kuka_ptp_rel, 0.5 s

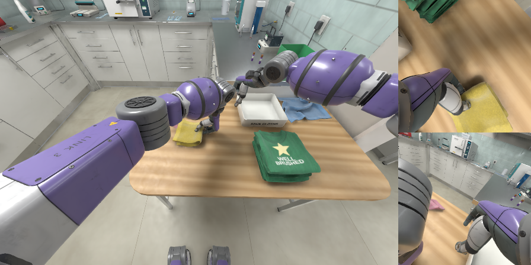R joints 108 45 -91 83 75 -45 38, 638 -156 941, -4 24 -97, 98 17 0, 28, tips 15 17 124, 15 76 126, 6 44 74, -10 40 66. L joints 97 -10 -89 38 67 -88 -42, 546 0 833, 3 76 -65, 2 65 76, 0, tips 16 -36 123, 17 -57 124, 7 -45 63, -10 -43 56. Torso joints 434. Base. Head 0 52. Camera 161 0 1310, 62 0 -78, 0 -100 0

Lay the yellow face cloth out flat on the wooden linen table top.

L: PTP_REL {A1 0.28, A2 2.39, A3 0.72, A4 4.03, A5 0.34, A6 -0.40, A7 1.22}
L: SET_thumb({thumb_x -1.7, thumb_y 12.3, thumb_z 5.4})
L: SET_index({index_x -2.8, index_y -11.3, index_z 5.3})
L: SET_middle({middle_x -1.0, middle_y 0.1, middle_z 4.4})
L: SET_ring({ring_x 0.0, ring_y 1.0, ring_z 4.1})
